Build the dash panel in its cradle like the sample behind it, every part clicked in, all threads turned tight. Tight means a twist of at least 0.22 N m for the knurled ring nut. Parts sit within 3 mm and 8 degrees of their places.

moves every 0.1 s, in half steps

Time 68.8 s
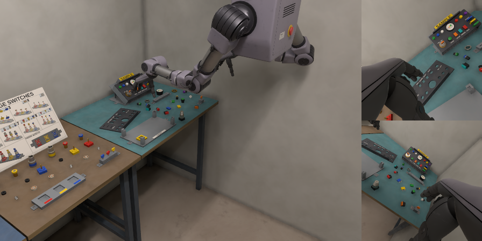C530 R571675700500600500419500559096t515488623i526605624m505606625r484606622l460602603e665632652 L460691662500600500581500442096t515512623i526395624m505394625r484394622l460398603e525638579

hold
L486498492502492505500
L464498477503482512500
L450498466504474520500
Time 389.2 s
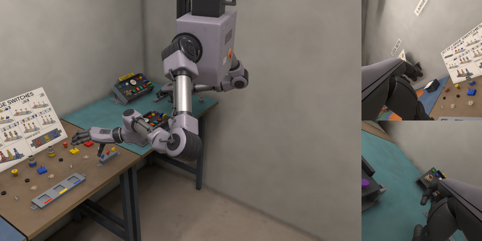C530 R484725708482596523410474536024t515519608i523574610m505544574r489540566l473538560e590667656 L412689526436577501577564498096t515512623i526395624m505394625r484394622l460398603e511644460

B439481500
B443482500
B449484500
B458487500
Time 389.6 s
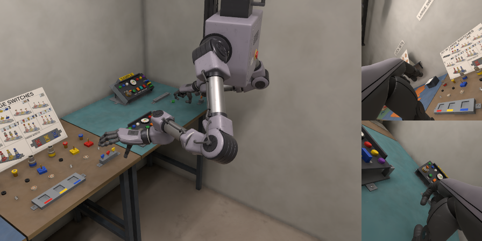C530 R514725706482596523410474536024t515519608i523574610m505544574r489540566l473538560e616667655 L442690524436577501577564499096t515512623i526395624m505394625r484394622l460398603e538644458

B468490500
B480494500
B491498500
hold
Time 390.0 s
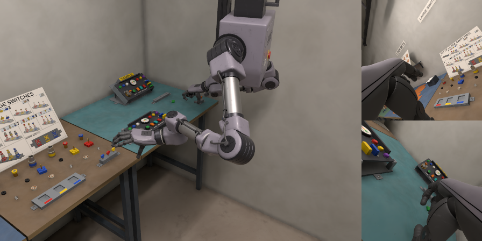C530 R524725705482595523410474536024t515519608i523574610m505544574r489540566l473538560e627667654 L452690523436577501577564499096t515512623i526395624m505394625r484394622l460398603e548644458

hold
hold
hold
hold
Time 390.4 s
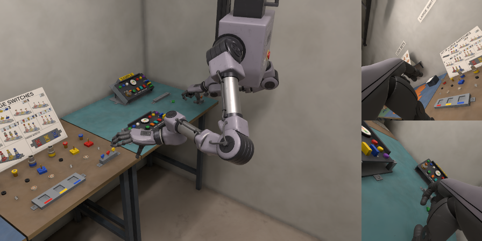C530 R523725705482595523410474536024t515519608i523574610m505544574r489540566l473538560e626667654 L451689523436577501577564499096t515512623i526395624m505394625r484394622l460398603e548644457

hold
R494502508494514499500
R491504516487528499500
R484506521485534500500
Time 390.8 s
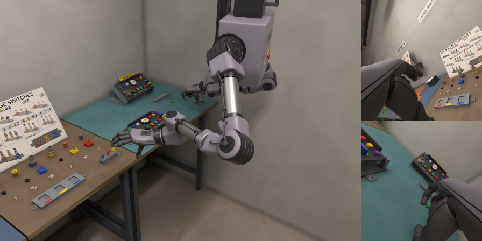C530 R522726707485597519416477549024t515519608i523574610m505544574r489540566l473538560e623668654 L451689523436577501577564499096t515512623i526395624m505394625r484394622l460398603e548644457

R485508524485534500500
R482508529487536500500
R478510534486536502500
R475514539485534504500
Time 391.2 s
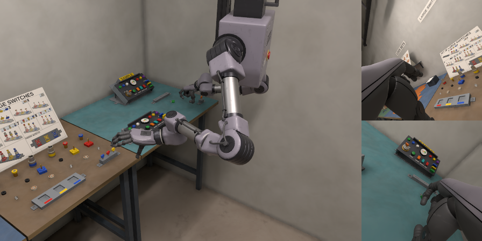C530 R518728713488598513430482569024t515519608i523574610m505544574r489540566l473538560e614673654 L451689523436577501577564499096t515512623i526395624m505394625r484394622l460398603e548644458

R474514543487534505500
R472514547487534505500
R472514547487534505500
R472514547489534506500
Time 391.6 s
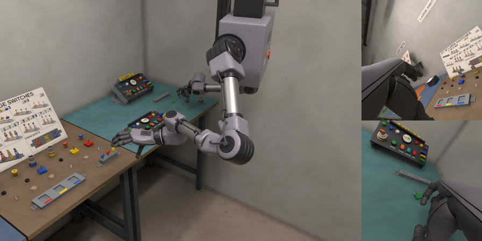C530 R512731723486599504453489588024t515519608i523574610m505544574r489540566l473538560e602675658 L451689523436577501577564499096t515512623i526395624m505394625r484394622l460398603e548644458

R472516547488534508500
R472516547487534509500
R475514546490534508500
R474514543491534509500
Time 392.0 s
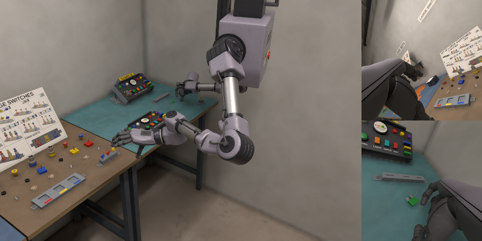C530 R506734732480598500474495597024t515519608i523574610m505544574r489540566l473538560e589676662 L451689523436577501577564499096t515512623i526395624m505394625r484394622l460398603e548644458

R475516541491534511500
R478514538491534511500
R481512533492534512500
R483512527494534513500
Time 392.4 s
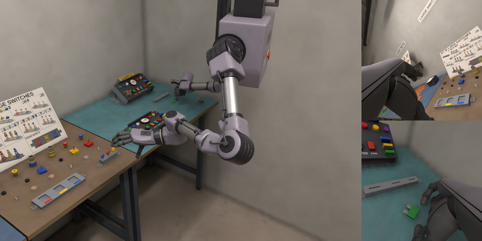C530 R500738741470596499503502600024t515519608i523574610m505544574r489540566l473538560e577674665 L451689523436577501577564499096t515512623i526395624m505394625r484394622l460398603e548644458

R485510524494534513500
R489508519493534515500
R493504516496532514500
R497504507498520508500
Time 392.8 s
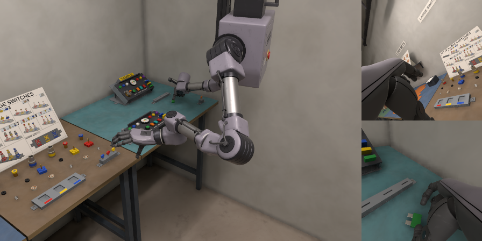C530 R498739745462592503524507597024t515519608i523574610m505544574r489540566l473538560e570673667 L451689523436577501577564499096t515512623i526395624m505394625r484394622l460398603e548644458

hold
hold
hold
R500514500
R501526498
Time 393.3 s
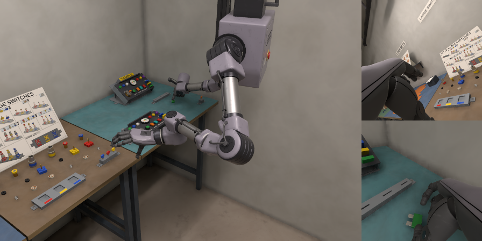C530 R497740745461592504527507596024t515519608i523574610m505544574r489540566l473538560e568673666 L451689523436577501577564499096t515512623i526395624m505394625r484394622l460398603e548644457

R501530498
R500526500t500503500i500498500
R499518502t500506500i499495500
R500512500
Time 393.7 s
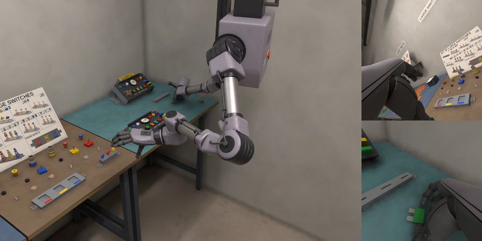C530 R497746745461592504527508596021t515522608i523572610m505544574r489540566l473538560e565672666 L451689523436577501577564499096t515512623i526395624m505394625r484394622l460398603e548644457

R500508500i500495500
R500502500498500499500
hold
Rt500498500i500498499
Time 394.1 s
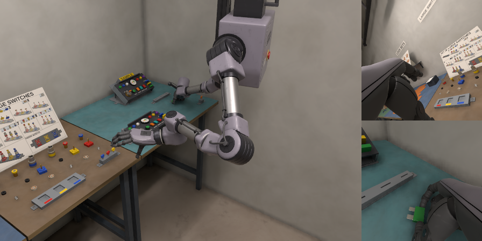C530 R497747745461592503527508596015t516525608i523567610m505544574r489540566l473538560e565672666 L451689523436577501577564499096t515512623i526395624m505394625r484394622l460398603e548644458

Rt500502499i499495498m500500498r500501498l500500498
Rt500503499i499494498m500500497r500500497
Rt501505498i500495498m500500497r500500497l500500497
Rt501506499i500495499m500500497r500500497
